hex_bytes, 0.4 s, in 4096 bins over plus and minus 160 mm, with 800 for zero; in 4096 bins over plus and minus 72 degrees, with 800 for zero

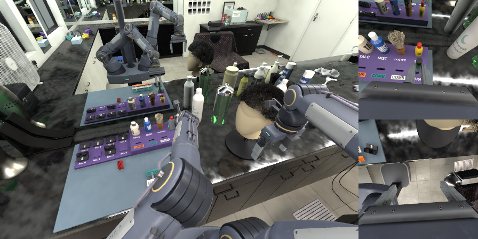R 314 438 315, 0 100 0, 96 0 29, 110. L -19 546 561, -22 71 67, 95 1 30, 13. Base. Camera 682, 0 67 74, 100 0 0

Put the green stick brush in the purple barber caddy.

8008008008008008000007EF7FC8197F180E7FFEA0800800800
